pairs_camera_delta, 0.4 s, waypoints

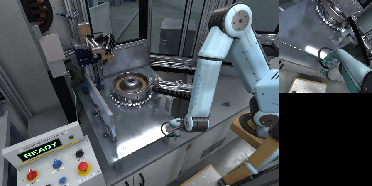R 183 226 855, 2 81 59, -31 -55 77, 16, tips 15 32 124, 24 62 125, 6 62 125, -10 40 66, -21 39 59. Camera 727, 0 -77 -64

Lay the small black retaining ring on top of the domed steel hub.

position x=-1 y=-2 z=+3 grip=-14 thumb thumb_x=+0 thumb_y=+6 thumb_z=+0 index index_x=+0 index_y=-8 index_z=+0 middle middle_x=+0 middle_y=-7 middle_z=+1 ring ring_x=+0 ring_y=+0 ring_z=+0 little little_x=+0 little_y=+0 little_z=+0
